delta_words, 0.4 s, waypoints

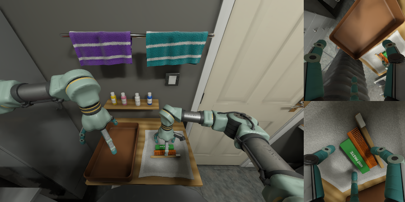R 79 570 345, 0 100 -8, -87 -4 -49, 96, tips 0 -61 147, 46 27 147, -46 27 147. L -198 369 259, 1 100 0, 28 0 96, 142, tips 0 82 147, 71 -41 147, -71 -41 147. Base. Head 0 35. Camera 599, 0 58 82, 100 0 0

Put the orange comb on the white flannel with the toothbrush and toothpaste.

R tipaway 0 close 28t500514500i490495500m515492500 L right 0 B500500500 E499500
